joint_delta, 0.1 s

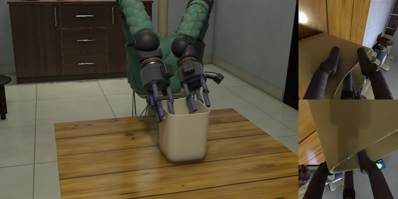R joints 9 70 1 43 -16 21 -4, 891 -276 695, 69 4 -72, 0 100 4, 33. L joints -24 89 -1 34 -78 30 17, 860 -149 698, 81 -2 -59, 51 53 68, 33. Torso joints 12. Camera 1844 -583 1078, -91 25 -32, 26 97 1

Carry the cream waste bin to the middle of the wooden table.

R494440520553474484528508 L490430533555471505539508
